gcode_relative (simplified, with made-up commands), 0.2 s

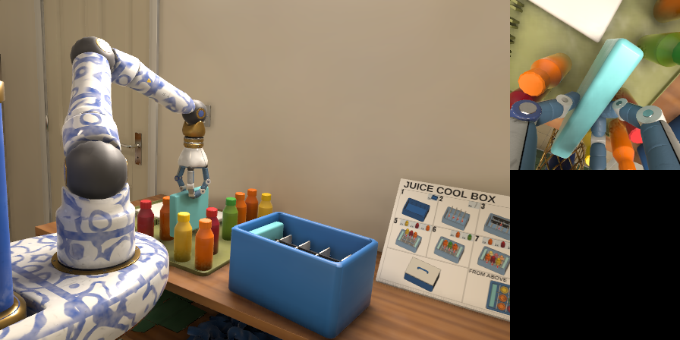R 510 148 162, 1 0 -100, 1 -100 0, 18, tips 0 -28 146, 8 9 142, -7 9 142. Base. Camera -398 -620 493, 84 51 -20, 53 -85 6

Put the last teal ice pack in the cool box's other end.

G91 G1 X0.4 Y-0.4 Z41.8 A0.0 B0.0 C0.0 S3.3
M100 (thumb) 0.0 -1.5 1.3
M100 (index) 3.4 -0.3 2.2
M100 (middle) -3.6 1.5 2.3
